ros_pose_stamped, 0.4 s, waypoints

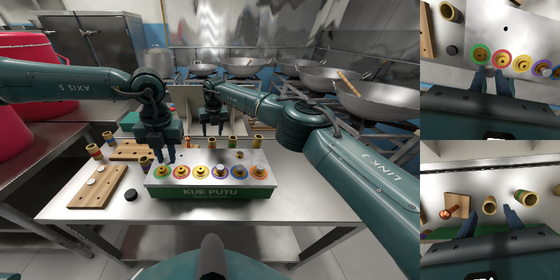R 625 -3 108, 11 1 -99, 18 -98 1, 58. L 405 132 171, 0 1 -100, 0 -100 -1, 25. Base. Head 1 38. Camera 116 1 468, 79 1 -62, 1 -100 0
right_pose: {position: {x: 0.6253, y: -0.0031, z: 0.1079}, orientation: {x: -0.994, y: -0.088, z: -0.057, w: 0.002}}
right_gripper: {position: 0.0579}
left_pose: {position: {x: 0.4046, y: 0.1318, z: 0.1708}, orientation: {x: -1.000, y: 0.000, z: -0.001, w: 0.006}}
left_gripper: {position: 0.0249}
base: {forward: 0.0000, left: 0.0000, turn_left: 0.000}
head: {pan: 0.013, tilt: 0.664}

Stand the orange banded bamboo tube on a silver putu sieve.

right_pose: {position: {x: 0.6250, y: -0.0032, z: 0.1081}, orientation: {x: -0.994, y: -0.088, z: -0.057, w: 0.002}}
left_pose: {position: {x: 0.4158, y: 0.0459, z: 0.1632}, orientation: {x: -1.000, y: 0.000, z: -0.003, w: 0.003}}
left_gripper: {position: 0.0000}
